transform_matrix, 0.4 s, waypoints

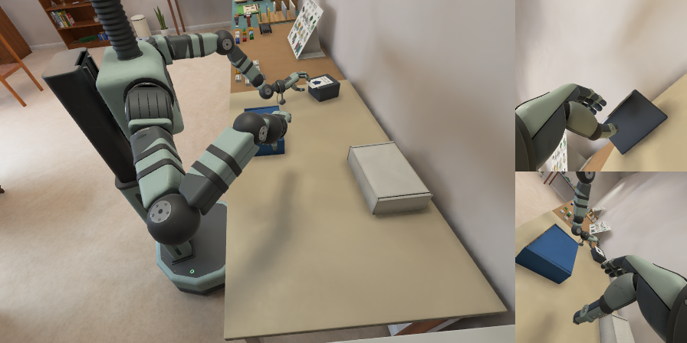R 398 -232 991, 19 28 -94, 55 76 34, 81, tips 13 -11 103, 18 89 104, 3 89 105, -10 90 102. L 723 224 859, 85 1 -53, -53 -2 -85, 36, tips 12 -15 105, 17 -64 105, 4 -63 105, -10 -64 102. Base. Camera 181 -795 1462, 16 67 -72, 94 -32 -9
right matrix: -0.809 0.555 0.193 0.398 0.587 0.758 0.283 -0.232 0.010 0.342 -0.940 0.991; gripper: 0.081; thumb: 0.013 -0.011 0.103; index: 0.018 0.089 0.104; middle: 0.003 0.089 0.105; ring: -0.010 0.090 0.102
left matrix: 0.019 -0.532 0.846 0.723 -1.000 -0.018 0.011 0.224 0.010 -0.846 -0.532 0.859; gripper: 0.036; thumb: 0.012 -0.015 0.105; index: 0.017 -0.064 0.105; middle: 0.004 -0.063 0.105; ring: -0.010 -0.064 0.102
base: 0.000 0.000 0.000

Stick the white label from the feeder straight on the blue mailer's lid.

right matrix: -0.809 0.554 0.193 0.397 0.587 0.758 0.283 -0.232 0.010 0.343 -0.939 0.991; index: 0.018 0.090 0.105
left matrix: 0.019 -0.526 0.851 0.746 -1.000 -0.016 0.012 0.226 0.007 -0.851 -0.526 0.859; index: 0.018 -0.063 0.105
